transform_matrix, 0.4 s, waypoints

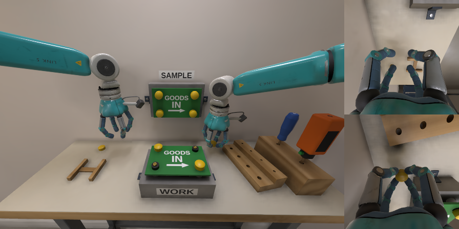R 528 -160 60, 0 -1 -100, -70 72 0, 22, tips 0 -18 122, 18 0 122, 0 18 122, -18 0 122. L 513 188 119, 0 0 -100, -71 -70 0, 40, tips 0 27 123, 27 0 123, 0 -27 123, -26 0 123. Base. Head 0 25. Camera 168 0 348, 91 0 -42, 0 -100 0
right matrix: -0.718 -0.696 0.000 0.528 -0.696 0.718 -0.006 -0.160 0.005 -0.005 -1.000 0.060; gripper: 0.022; thumb: 0.000 -0.018 0.122; index: 0.018 0.000 0.122; middle: 0.000 0.018 0.122; ring: -0.018 0.000 0.122
left matrix: 0.704 -0.710 0.003 0.513 -0.710 -0.704 -0.002 0.188 0.003 -0.001 -1.000 0.119; gripper: 0.040; thumb: 0.000 0.027 0.123; index: 0.027 0.000 0.123; middle: 0.000 -0.027 0.123; ring: -0.026 0.000 0.123
base: 0.000 0.000 0.000
head: 0.000 0.436

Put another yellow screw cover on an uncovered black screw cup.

right matrix: -0.718 -0.696 -0.004 0.461 -0.696 0.718 -0.006 -0.107 0.007 -0.002 -1.000 0.169; gripper: 0.007; thumb: 0.000 -0.010 0.119; index: 0.007 0.000 0.117; middle: 0.000 0.005 0.117; ring: -0.008 0.000 0.118
left matrix: 0.704 -0.710 0.004 0.557 -0.710 -0.704 0.000 0.303 0.003 -0.002 -1.000 0.062
head: -0.001 0.436
